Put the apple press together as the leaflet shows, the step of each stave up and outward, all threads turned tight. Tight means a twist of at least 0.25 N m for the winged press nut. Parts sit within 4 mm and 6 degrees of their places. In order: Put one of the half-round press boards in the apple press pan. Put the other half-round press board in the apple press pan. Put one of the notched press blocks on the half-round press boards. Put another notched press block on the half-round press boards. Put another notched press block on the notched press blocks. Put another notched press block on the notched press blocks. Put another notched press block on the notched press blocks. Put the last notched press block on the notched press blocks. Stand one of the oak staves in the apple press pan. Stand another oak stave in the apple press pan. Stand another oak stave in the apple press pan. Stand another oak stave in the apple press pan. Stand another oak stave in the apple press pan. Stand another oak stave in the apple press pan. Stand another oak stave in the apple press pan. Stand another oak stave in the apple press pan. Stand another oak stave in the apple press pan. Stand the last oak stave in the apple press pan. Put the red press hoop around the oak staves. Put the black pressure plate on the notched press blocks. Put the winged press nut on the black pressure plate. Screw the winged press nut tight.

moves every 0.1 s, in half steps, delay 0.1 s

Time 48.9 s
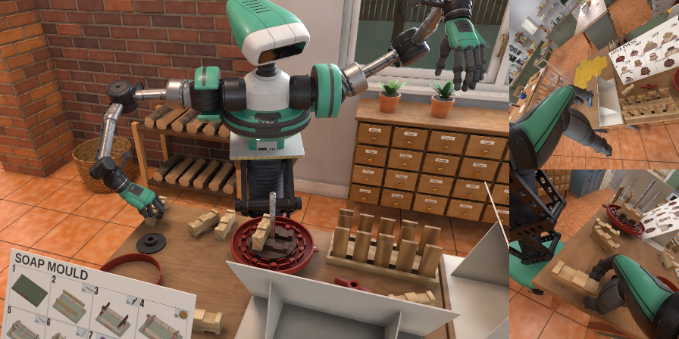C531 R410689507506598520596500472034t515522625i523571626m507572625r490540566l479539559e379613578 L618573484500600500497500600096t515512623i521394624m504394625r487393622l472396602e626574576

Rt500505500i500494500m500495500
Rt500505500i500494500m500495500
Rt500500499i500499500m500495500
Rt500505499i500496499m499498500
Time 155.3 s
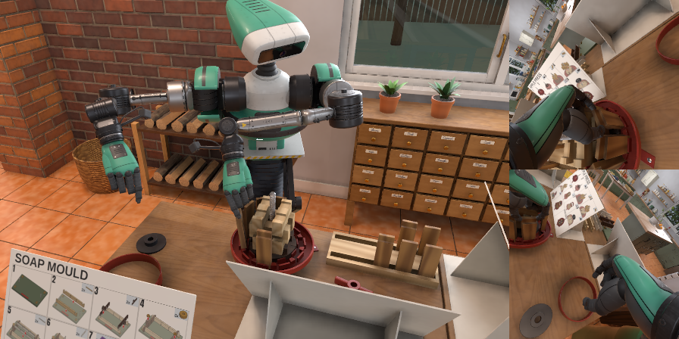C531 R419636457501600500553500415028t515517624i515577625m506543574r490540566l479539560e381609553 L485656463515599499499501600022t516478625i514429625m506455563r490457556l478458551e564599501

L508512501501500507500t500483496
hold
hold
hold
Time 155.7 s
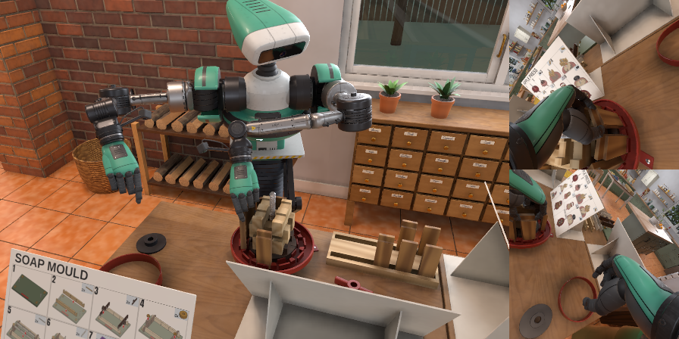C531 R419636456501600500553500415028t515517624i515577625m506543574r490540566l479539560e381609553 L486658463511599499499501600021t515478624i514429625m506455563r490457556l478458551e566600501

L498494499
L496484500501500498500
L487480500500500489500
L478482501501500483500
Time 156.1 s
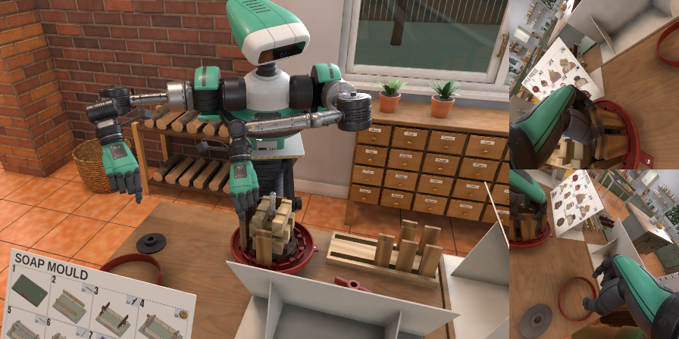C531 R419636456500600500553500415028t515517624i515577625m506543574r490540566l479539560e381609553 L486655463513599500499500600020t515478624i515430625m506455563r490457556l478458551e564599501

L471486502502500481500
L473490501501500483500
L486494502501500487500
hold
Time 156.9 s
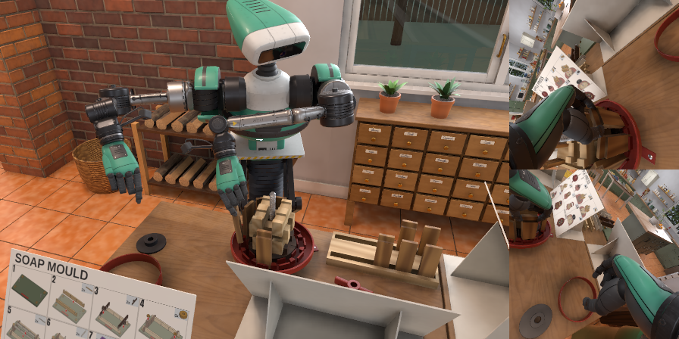C531 R419636456500600500553500415028t515517624i515577625m506543574r490540566l479539560e381609553 L481653463526597501499499600020t515477624i515430625m506455563r490457556l478458551e554598502

L504514500503502493500e493522497
L507510499503502493500e495518498
L504510500
L502510501
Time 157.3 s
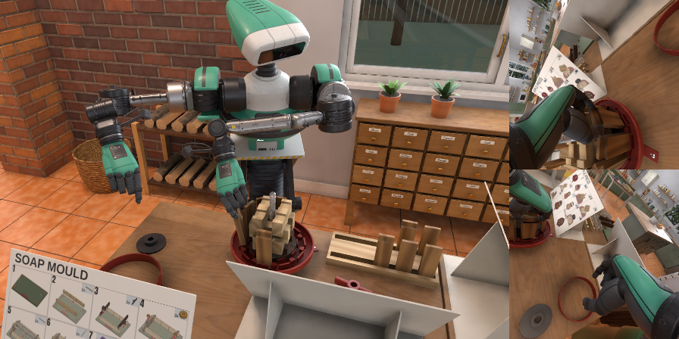C531 R419636456501600500553500415028t515517624i515577625m506543574r490540566l479539560e381609553 L482656463530595503501497600020t515477624i515431625m506455563r490457556l478458551e553602502

L497508501
L493506501499500502500
L497506501499500506500
L508506501500500509500
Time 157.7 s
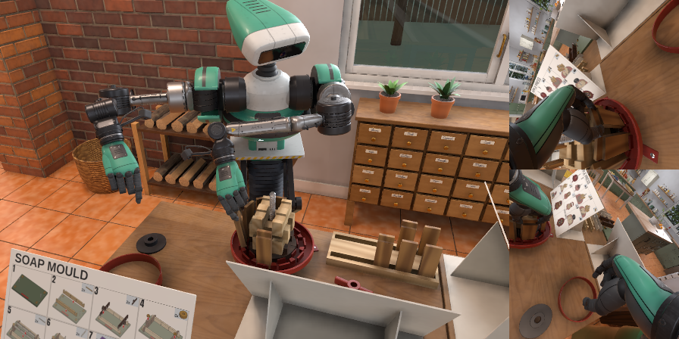C531 R418636456501600500553500415028t515517624i515577625m506543574r490540566l479539560e381609553 L482658463529596502501497600019t515477624i515431625m506455563r490457556l478458551e553603502

L518508499500500513500
L522510499499500517500
L522512499500500515500
L515512500501500512500
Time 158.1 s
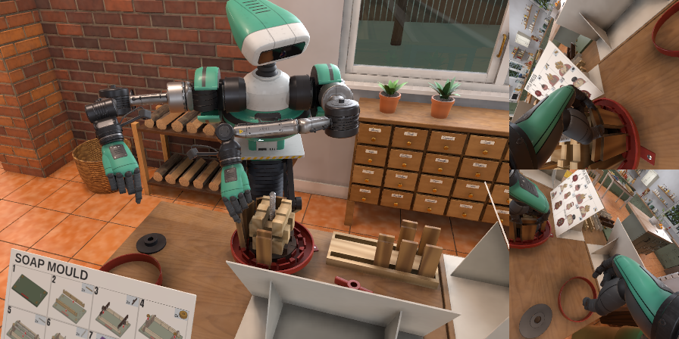C531 R419636456501600500553500415028t515517624i515577625m506543574r490540566l479539560e381609553 L485660463519598502501498600019t515477624i515431625m506455563r490457556l478458551e562606501

L506508501501500507500
Lt500484496
hold
hold
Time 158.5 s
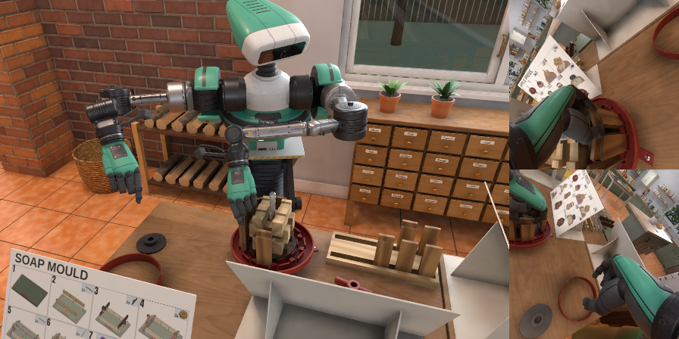C531 R419636456501600500553500415028t515517624i515577625m506543574r490540566l479539560e381609553 L486661463516599503501497600020t515477624i515430625m506455563r490457556l478458551e564607501

Lt500488497i502511497
L502502501t500496499i501504499
Lt501500500i500501500
Lt500501500i500499500
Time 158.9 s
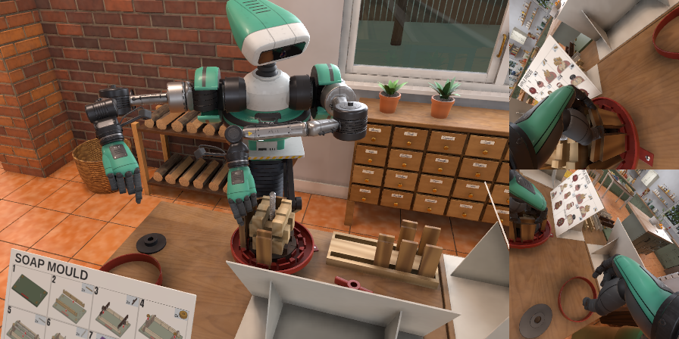C531 R419636456501600500553500415028t515517624i515577625m506543574r490540566l479539560e381609553 L486661463516599503501497600023t514479624i515428625m506455563r490457556l478458551e564607501

Lt500501500i500499500
Lt500501500i500499500
Lt500504500i500497500m500501502r500501501l500501501
Li500496500m500501505r500500503
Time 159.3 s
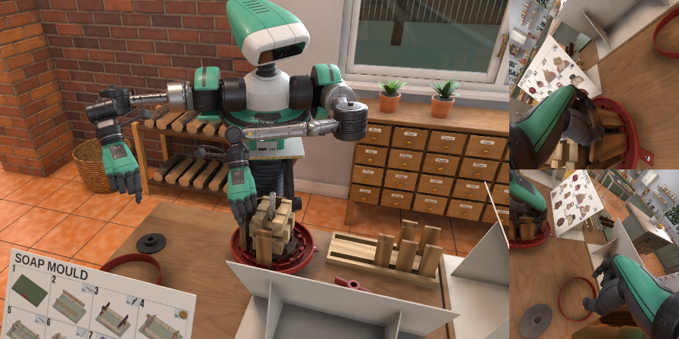C531 R419636456501600500553500415028t515517624i515577625m506543574r490540566l479539560e381609553 L486661463516599503501497600026t514481624i515426625m506455563r490457556l478458551e564607501

Lm500500506r500502506l500501504
Lt501500500i501499500m500500506r500501503l501502506
L500496500m500500505r500503504
L497484501m500501505r500502504l500500503
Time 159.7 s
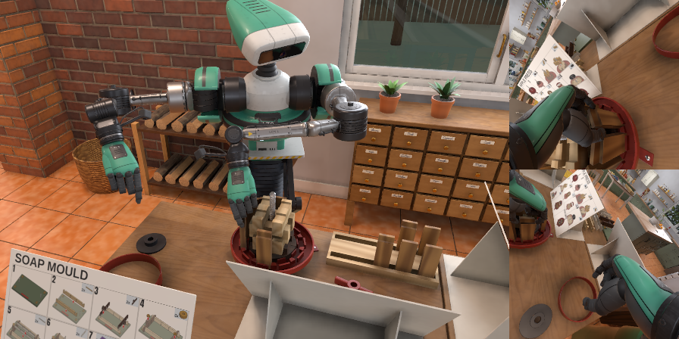C531 R419636456501600500553500415028t515517624i515577625m506543574r490540566l479539560e381609553 L486661463516599503501497600029t515483624i515423625m506456571r490459561l478461557e564607501

L496470500l500500502
L493460501
L497458501r500499501l501500501
L516448503500508500500r500499501l501500501e523472504
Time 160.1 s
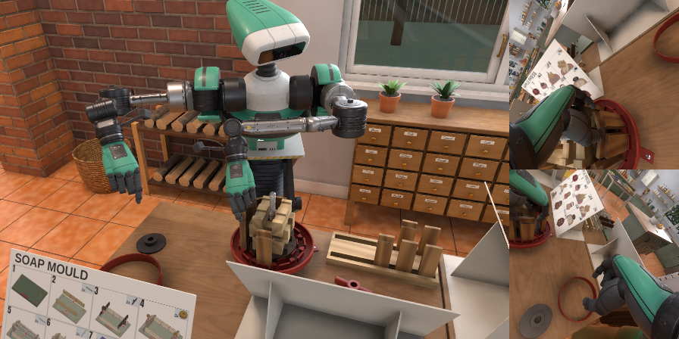C531 R419636456501600500553500415028t515517624i515577625m506543574r490540566l479539560e381609553 L485654463516599503501497600028t515483624i515423625m506456574r490461565l478460559e563604501

L540434505499518502500e556464508
L571424504500538504500
L593426503502558505500
L613444499502568505500
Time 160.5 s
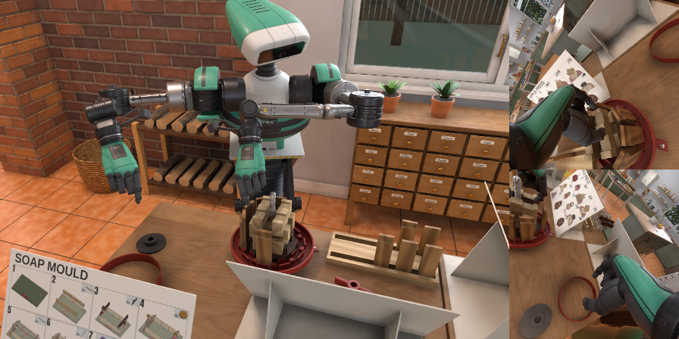C531 R418636456501600500553500415028t515517624i515577625m506543574r490540566l479539560e381609553 L497640464514599499526498597028t515483624i515423625m506456574r490460566l479460559e582599504

L623466495501572507500
L628492488504574506500e642540575
L629510482504574506500e616544579
L626526478506574507500e588544573
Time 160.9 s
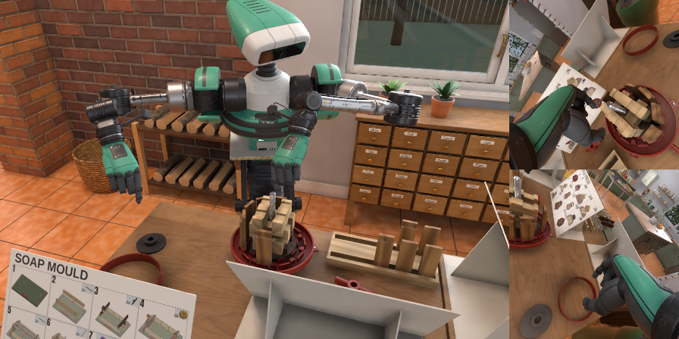C531 R419636456501600500553500415028t515517624i515577625m506543574r490540566l479539560e381609553 L523637461508599494570498571028t515483624i515423625m506456574r490460566l479460559e610606518

L625536476506574507500e562540561
L624544473506574505500
L622548472505574504500
L620550469505574502500
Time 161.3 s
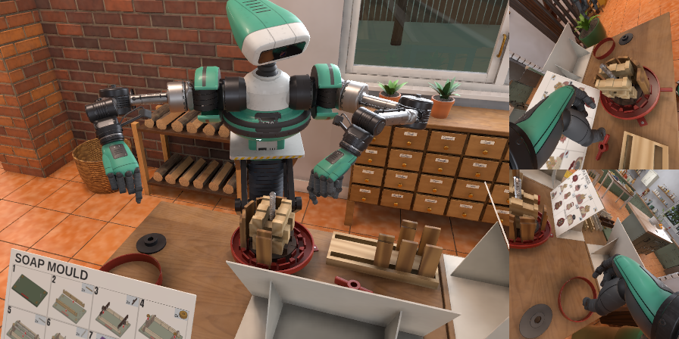C531 R419636456501600500553500415028t515517624i515577625m506543574r490540566l479539560e381609553 L548645456502600495596499527028t515483624i515423625m506456574r490460566l479460559e620614528

L618550468506572501500
L613548468506570501500
L608548470506562501500e454504455
L589542479504544500500e461498460
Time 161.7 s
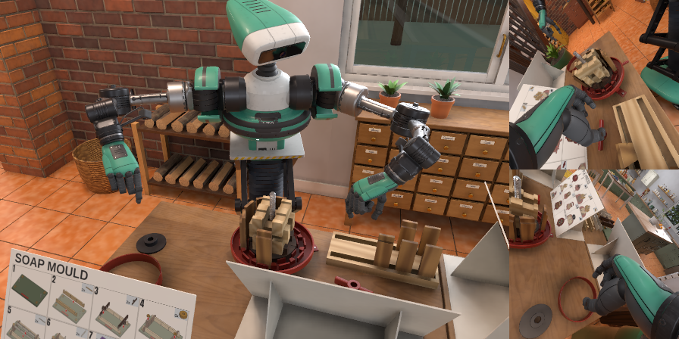C531 R419636456500600500553500415028t515517624i515577625m506543574r490540566l479539560e381609553 L572655450499600499598501479028t515483624i515423625m506456574r490460566l479460559e614617521

L570534486503526497500
L547524493502512496500
L530516496
L516510499
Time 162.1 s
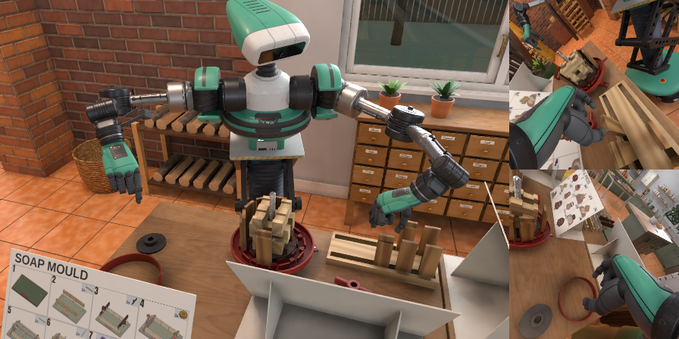C531 R419636456500600500553500415028t515517624i515577625m506543574r490540566l479539560e381609553 L583660448499600500595501467028t515483624i515423625m506456574r490460566l479460559e610617518

hold
hold
hold
L497512501499502497500
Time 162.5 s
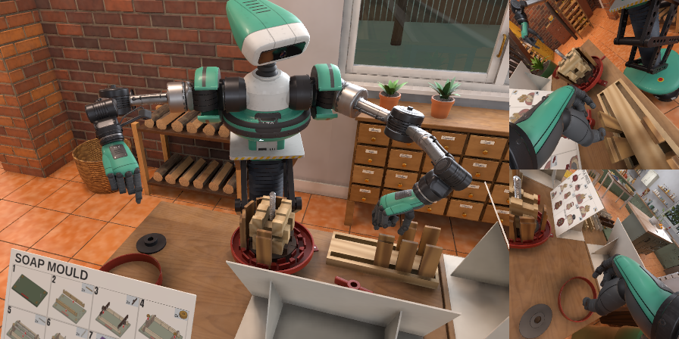C531 R419636456501600500553500415028t515517624i515577625m506543574r490540566l479539560e381609553 L583661448500600500595501467028t515483624i515423625m506456574r490460566l479460559e609617518

L497526501
L497530501
L498524499
L500514500
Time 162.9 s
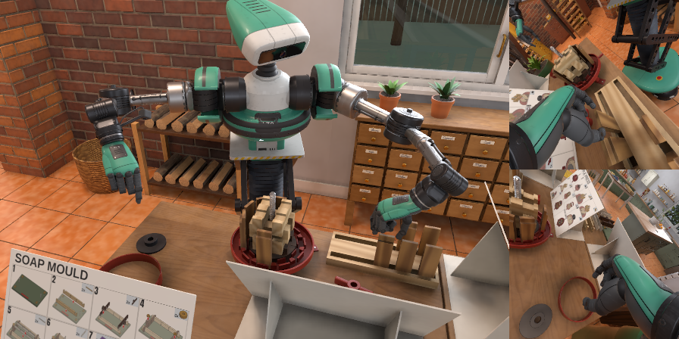C531 R419636456501600500553500415028t515517624i515577625m506543574r490540566l479539560e381609553 L583666448501600500594500467028t515483624i515423625m506456574r490460566l479460559e609619518

hold
hold
hold
Lt500495500i500504500
hold
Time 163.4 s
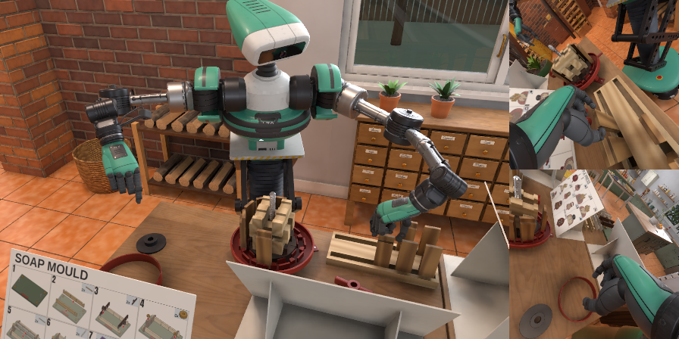C531 R419636456501600500553500415028t515517624i515577625m506543574r490540566l479539560e381609553 L583667448501600500594499467026t515482624i516424625m506456574r490460566l479460559e609620518

Li500504500
Lt500501500i500501500
Lt500495499i500506499m500500499
Lt501488498i501512498m500500497r500500497l500500498
Lt501483496i501516496
Lm500500497r500500497l501500497
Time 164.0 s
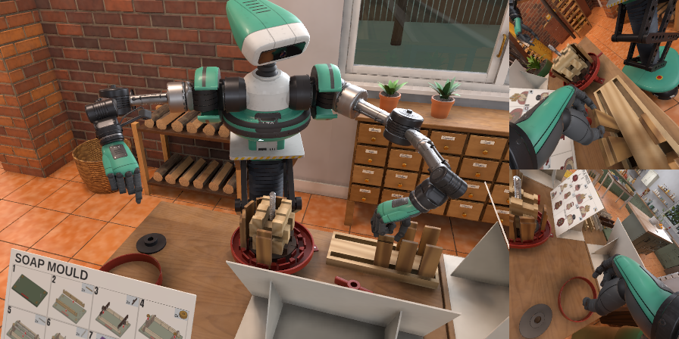C531 R419636456501600500553500415028t515517624i515577625m506543574r490540566l479539560e381609553 L583667448501600500594499467021t515478624i515428625m506456572r490460564l478460558e609620518

L500498500t501483496i502516496m500500497r500500497
L500496500m500500497l501499498
L500488500m500500497r500500497l500500498
L499474502m500500497l500500498
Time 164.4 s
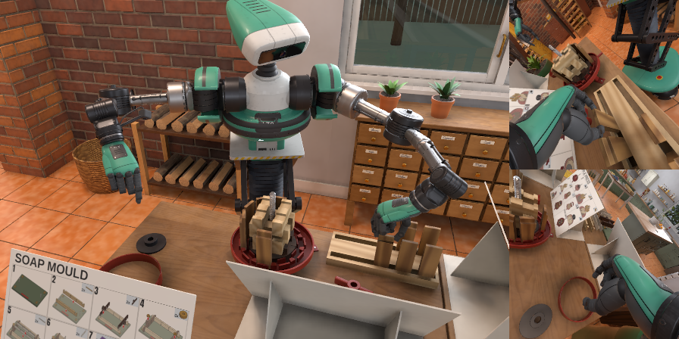C531 R419636456501600500553500415028t515517624i515577625m506543574r490540566l479539560e381609553 L583666448501600500594500467021t515478624i515428625m506456568r490460561l479460555e609619518

L497464501m500500497r500499497l500500498
L496462500
L479466497500498500500m500499497r500499498l500499498
L454468495503492499500
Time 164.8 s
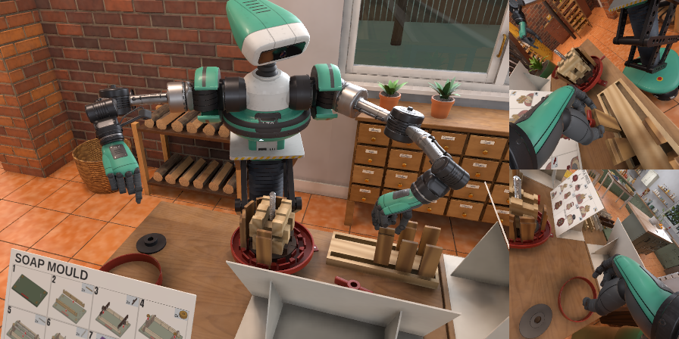C531 R419636456501600500553500415028t515517624i515577625m506543574r490540566l479539560e381609553 L582659447501600500594499467021t515478624i515428625m506456564r490459558l478459553e609617517

L426466488508480497500e484484486
L400466483512466497500r500499499l500499499e478484481
L384468480516456499500e470490475
L378474478518452499500e463494475
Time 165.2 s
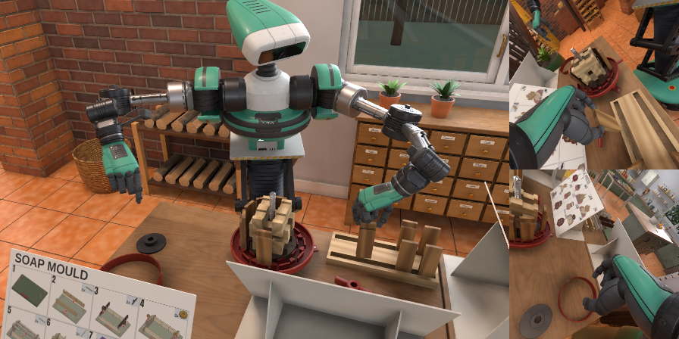C531 R419636456500600500553500415028t515517624i515577625m506543574r490540566l479539560e381609553 L563653445502600508599499488021t515478624i515428625m506455563r490458556l478458551e604615514

L377478477520450500500r499498499e459492475
L375486476519448502500e459496475
L378494479516454503500e456498476
L383504482512466503500
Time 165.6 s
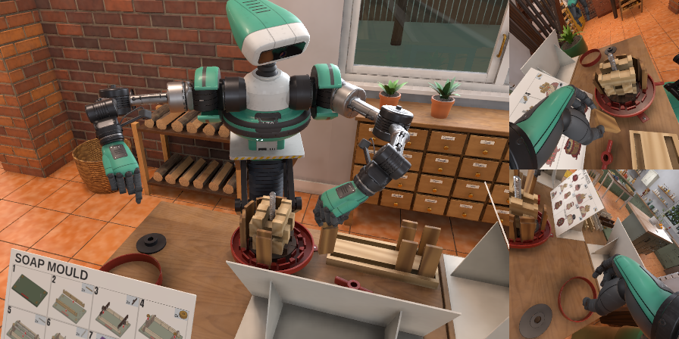C531 R419636456500600500553500415028t515517624i515577625m506543574r490540566l479539560e381609553 L537650441497598522598499522021t515478624i515428625m506455563r490457556l478458551e595614508

L398508487505480502500
L422514493
L447512496
L465510495
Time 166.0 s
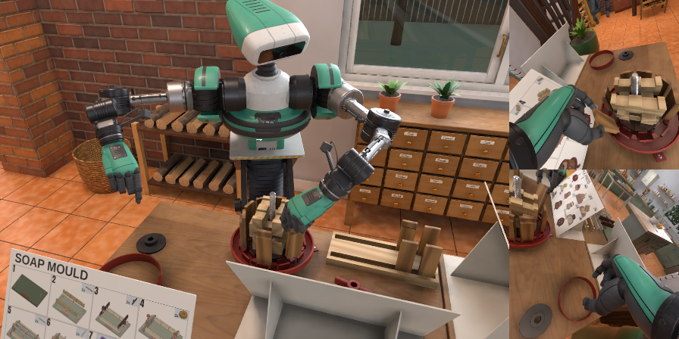C531 R418636456501600500553500415028t515517624i515577625m506543574r490540566l479539560e381609553 L519652439494597524595499530021t515478624i515428625m506455563r489457556l478458551e586614505

L477506496
L483504499
L489502500
hold
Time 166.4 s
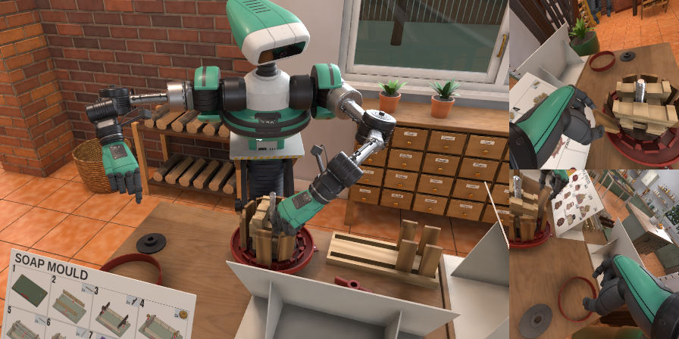C531 R419636456501600500553500415028t515517624i515577625m506543574r490540566l479539560e381609553 L516653438494597523595499530021t515478624i515428625m506455563r489457556l478458551e583615504

hold
hold
L500508504499500502500
L501516507498500504500
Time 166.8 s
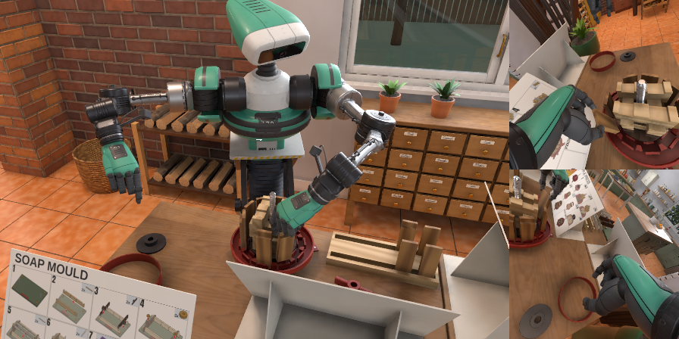C531 R419636456501600500553500415028t515517624i515577625m506543574r490540566l479539560e381609553 L515653438493597523595500530021t515478624i515428625m506455563r489457556l478458551e584615504

L504516502
L504508495497500501500
L497504503491500496500
L493506516485500493500e533494510
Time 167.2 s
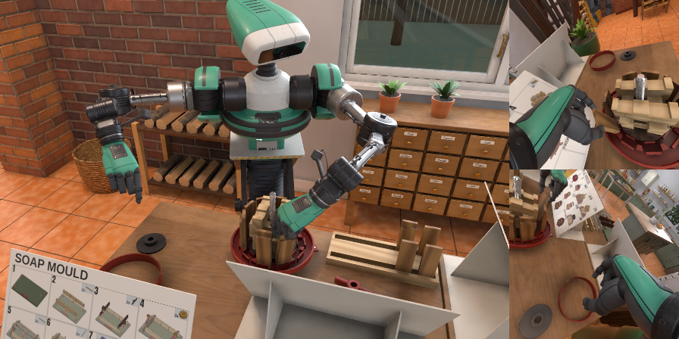C531 R419636456501600500553500415028t515517624i515577625m506543574r490540566l479539560e381609553 L516656438493598520595501530021t515478624i515428625m506455563r489457556l478458551e586617505

L493508525481500494500
L495510526483500494500
L495512522485500495500
L495514515488500497500
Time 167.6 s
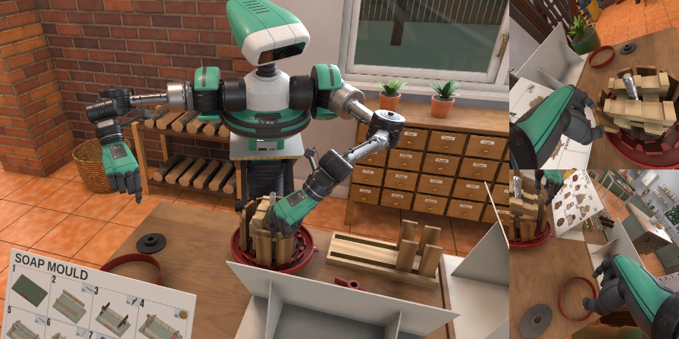C531 R419636456501600500553500415028t515517624i515577625m506543574r490540566l479539560e381609553 L514658443497600508595500530021t515478624i515428625m506455563r489457556l478458551e593617507

L497508507
L498502504
hold
hold
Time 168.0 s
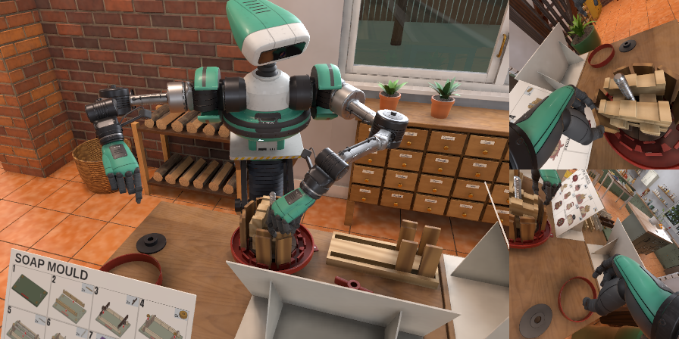C531 R419636456501600500553500415028t515517624i515577625m506543574r490540566l479539560e381609553 L514659444498600505595501530021t515478624i515428625m506455563r489457556l478458551e595617508

Lt501487498i501512498
Lt500496499i500504499
Lt500501500i500499500
Lt500501500i500499500
Lt500501500i500498500
L500500500t500502500i500498500
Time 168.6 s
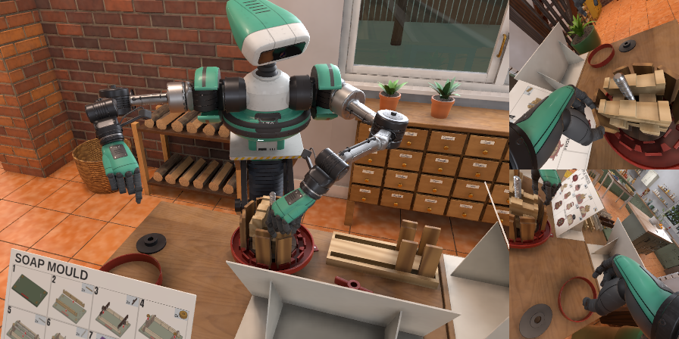C531 R419636456501600500553500415028t515517624i515577625m506543574r490540566l479539560e381609553 L514659444498600505595501530024t515480624i515426625m506455563r489457556l478458551e595617508

hold
hold
L500496500
L501484498
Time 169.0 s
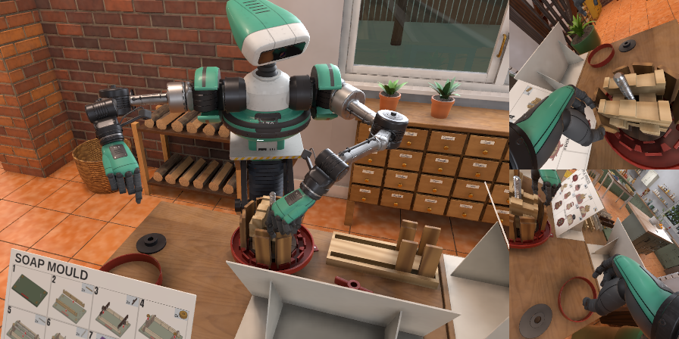C531 R419636456501600500553500415028t515517624i515577625m506543574r490540566l479539560e381609553 L514659444498600505595501530026t515481624i515425625m506455563r489457556l478458551e595617508

L502470495
L506462492
L515464491500498500500t500501500m500501502r500501502l500501501
L536462492500488500500m500501506r500502504l501502503
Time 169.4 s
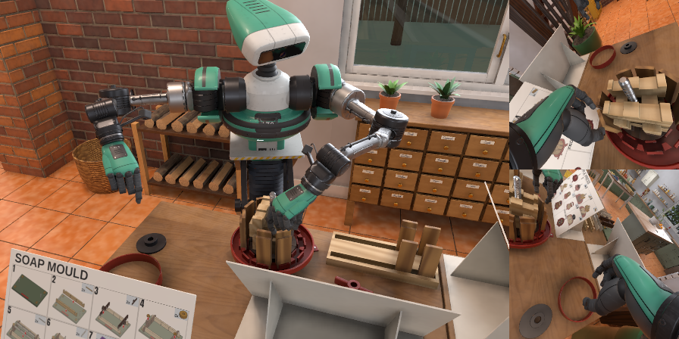C531 R419636456501600500553500415028t515517624i515577625m506543574r490540566l479539560e381609553 L515654442498600505595501530026t515482624i515425625m506455563r490457556l478458551e594615508

L558460493502476501500i500499500m500502507r501503505l501502506
L572460497504458502500m500500506r500501506l500500504e556472532
L575464499504444502500m500500505r500500504l500500502
L579468501504434502500r500499503l500500502
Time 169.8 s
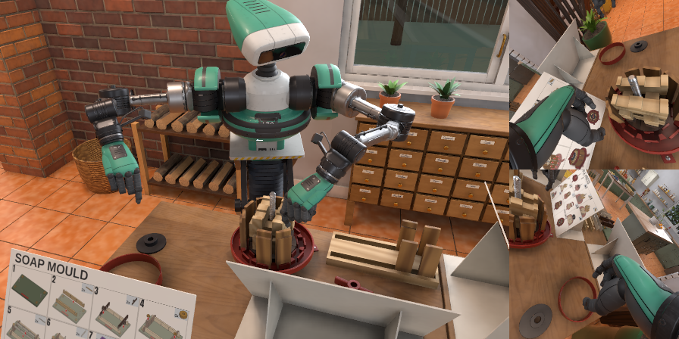C531 R419636456501600500553500415028t515517624i515577625m506543574r490540566l479539560e381609553 L527646441496600506586501550027t515482624i515424625m506457571r490459562l478460556e605610514

L582474502504428502500m500500502r500500502
L584478503503426503500t500501500r500500502
L585484506503426503500l501500501
L585496510503426503500m500500501r500501501
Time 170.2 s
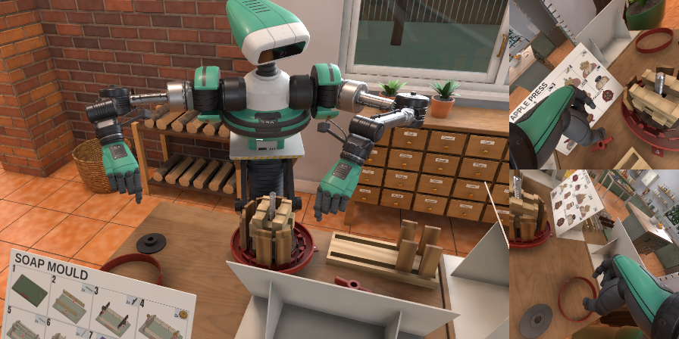C531 R419636456501600500553500415028t515517624i515577625m506543574r490540566l479539560e381609553 L546640441490599504545501589027t515483624i515424625m506457574r490459565l478460558e617607524

L584506514503426503500e539490549
L581518519503426503500l500501501
L578526522502426505500
L576532526500426504500
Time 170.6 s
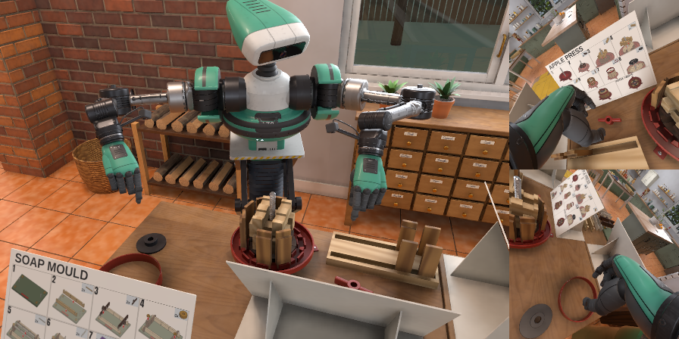C531 R419636456501600500553500415028t515517624i515577625m506543574r490540566l479539560e381609553 L561642444486599500501500600028t515483624i515424625m506457574r490460566l479461559e624606534

L575538528501428503500
L572538530501428503500
L572538530501426503500
L574536531499424502500e510504518
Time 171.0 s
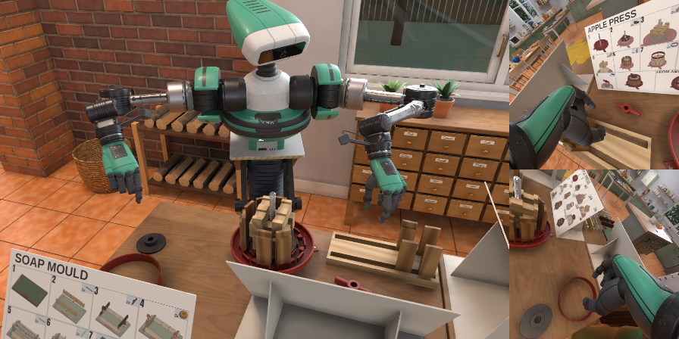C531 R419636456501600500553500415028t515517624i515577625m506543574r490540566l479539560e381609553 L576650450485599491451500587028t515483624i515424625m506457574r490460566l478461560e628609541

L573534533499426502500
L570530534499430502500
L568530533499436502500
L565528532499450502500
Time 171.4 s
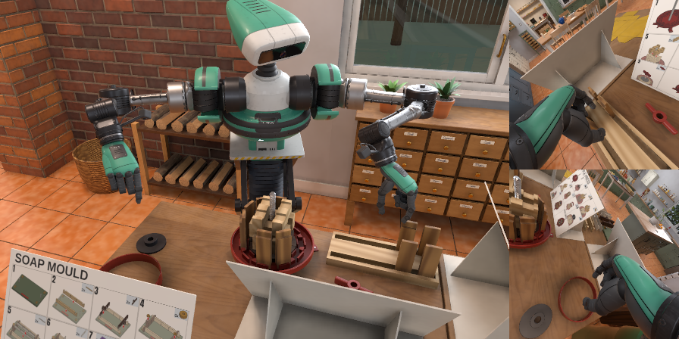C531 R419636456501600500553500415028t515517624i515577625m506543574r490540566l479539560e381609553 L593657457490598482412500548028t515483624i515424625m506457574r490460566l478461560e630610544

L559522529500466500500
L546516525501482498500
L531510519501492498500
L516506509
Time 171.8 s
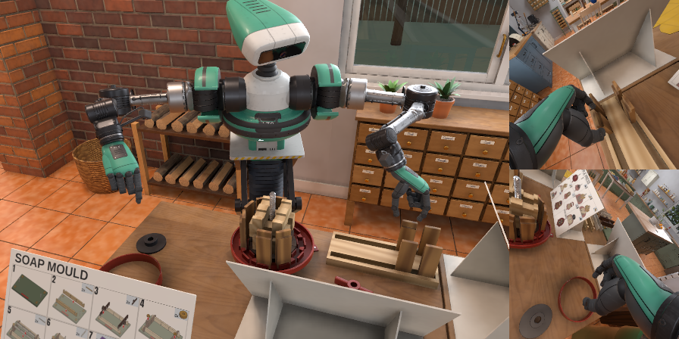C531 R419636456501600500553500415028t515517624i515577625m506543574r490540566l479539560e381609553 L602660461493598480405500533028t515483624i515424625m506457574r490460566l478461560e632611549

hold
hold
hold
L498512499499504502500
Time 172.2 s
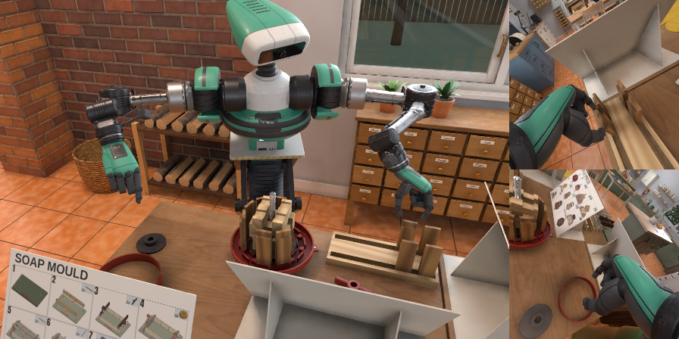C531 R419636456501600500553500415028t515517624i515577625m506543574r490540566l479539560e381609553 L604661462494598480405500532028t515483624i515424625m506457574r490460566l478461560e632611550

L499524497499506502500
L499528497500506500500
L499522497
L500512500
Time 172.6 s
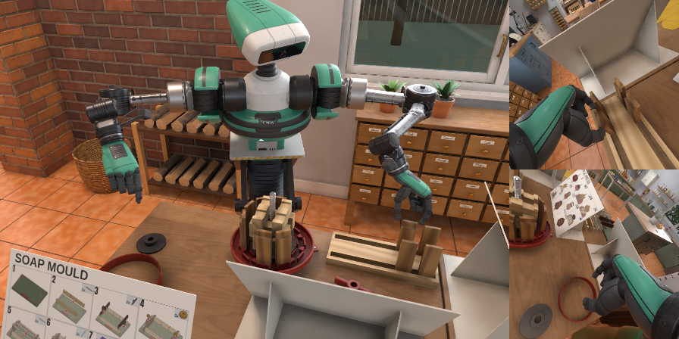C531 R419636456501600500553500415028t515517624i515577625m506543574r490540566l479539560e381609553 L603666461493598481407500536028t515483624i515424625m506457574r490460566l478461560e632612550

L499504502
hold
hold
Lt500497500i500502500
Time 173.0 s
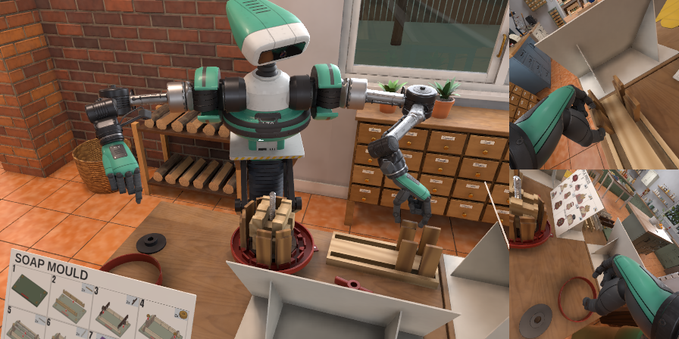C531 R419636456501600500553500415028t515517624i515577625m506543574r490540566l479539560e381609553 L603666461493598481407500536028t515483624i515424625m506457574r490460566l478461560e632613550

Lt500495500i500504500
hold
Lt500496500i500504500
Lt500499500i500502500
Lt501492499i501508499m500500498r500499498l501500498
Lt502486497i502515497m500500497r500500497
Lt502484496i502516496m500500497r500500497l501500497
